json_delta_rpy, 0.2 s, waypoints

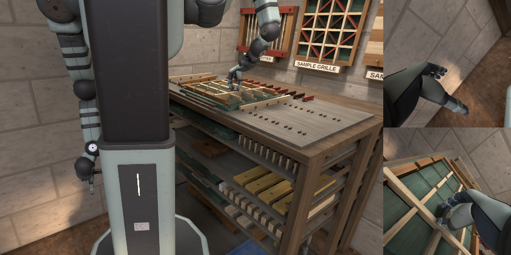R 282 -380 893, -1 -1 -100, 87 50 -1, 21, tips 11 22 105, 20 55 105, 6 55 105, -8 34 55. L 154 258 490, 7 3 -100, -90 -42 -8, 81, tips 13 10 103, 18 -89 104, 3 -89 105, -11 -90 102. Base. Camera -739 -89 1150, 91 -9 -40, -9 -100 3

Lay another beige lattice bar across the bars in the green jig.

{"right": {"position": {"x": 0.4, "y": -2.2, "z": -4.4}, "rotation": {"roll": 0.8, "pitch": -0.7, "yaw": 0.0}, "grip": 0.24, "thumb": {"thumb_x": 4.7, "thumb_y": 1.7, "thumb_z": 0.6}, "index": {"index_x": 0.0, "index_y": -0.1, "index_z": 0.0}, "middle": {"middle_x": 0.0, "middle_y": 0.1, "middle_z": 0.0}, "ring": {"ring_x": 0.0, "ring_y": 0.1, "ring_z": -0.5}}, "left": {"position": {"x": 1.2, "y": -0.8, "z": 0.8}, "rotation": {"roll": 0.1, "pitch": 0.1, "yaw": 0.0}}, "base": {"forward": 0.1, "left": 0.1, "turn_left": 0.0}}
